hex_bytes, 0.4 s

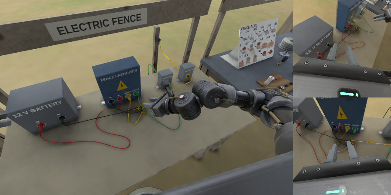R 10 493 384, -62 58 53, 65 -1 76, 30. L -462 382 226, 50 58 65, 79 1 -62, 30. Base. Camera 681, 0 77 64, 100 0 0

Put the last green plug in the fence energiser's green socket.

done
